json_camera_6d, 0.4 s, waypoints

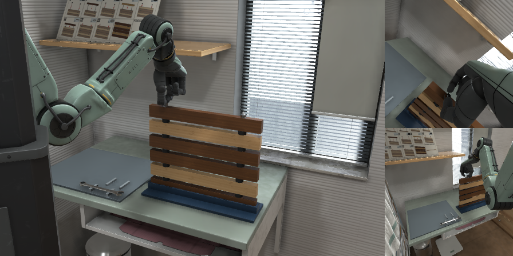R -79 -72 1159, -1 95 31, 29 -30 91, 6, tips 22 37 129, 25 71 131, 8 53 85, -13 50 76. Base. Camera 1342, 1 -95 -31
{"arm": {"position": [-0.079, -0.072, 1.159], "rotation": [-0.956, -0.104, 0.276, 0.294, -0.296, 0.909], "gripper": 0.006, "thumb": [0.022, 0.037, 0.129], "index": [0.025, 0.071, 0.131], "middle": [0.008, 0.053, 0.085], "ring": [-0.013, 0.050, 0.076]}, "base": [0.000, 0.000, 0.000]}

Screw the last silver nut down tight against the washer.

{"arm": {"position": [-0.079, -0.072, 1.160], "rotation": [-0.956, -0.103, 0.276, 0.294, -0.296, 0.909], "gripper": 0.000, "thumb": [0.011, 0.044, 0.128], "index": [0.034, 0.064, 0.131], "middle": [0.008, 0.054, 0.085], "ring": [-0.013, 0.050, 0.076]}, "base": [0.000, 0.000, 0.000]}
